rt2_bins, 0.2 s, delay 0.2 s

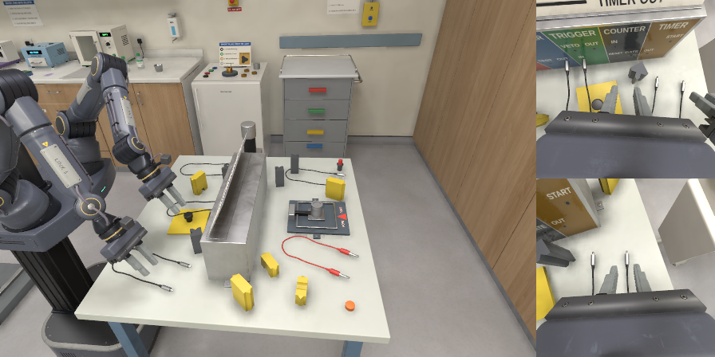R 523 -310 903, 53 -12 -84, -23 -97 0, 28. L 557 -120 962, 53 -11 -84, -21 -98 0, 28. Base. Camera 930 -842 1574, -10 82 -57, 100 9 -4

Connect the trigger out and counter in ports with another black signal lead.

0 134 126 114 128 128 124 190 128 128 128 128 128 128 190 128 128 128
